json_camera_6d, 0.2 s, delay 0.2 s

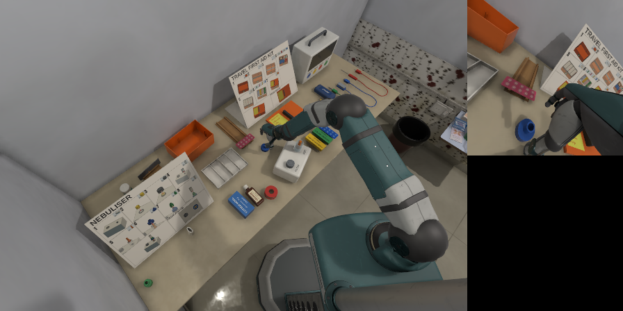R 162 -77 1234, -1 50 87, -41 -79 45, 53, tips 15 0 124, 15 94 125, 6 43 74. Base. Camera 1904, 1 -50 -87
{"arm": {"position": [0.162, -0.077, 1.234], "rotation": [-0.911, 0.353, -0.211, -0.412, -0.790, 0.454], "gripper": 0.053, "thumb": [0.015, 0.000, 0.124], "index": [0.015, 0.094, 0.125], "middle": [0.006, 0.043, 0.074]}, "base": [0.000, 0.000, 0.000]}

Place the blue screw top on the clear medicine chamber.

{"arm": {"position": [0.161, -0.072, 1.241], "rotation": [-0.911, 0.356, -0.208, -0.412, -0.791, 0.452], "gripper": 0.054, "thumb": [0.015, 0.000, 0.124], "index": [0.015, 0.094, 0.125], "middle": [0.006, 0.043, 0.075]}, "base": [0.000, 0.000, 0.000]}
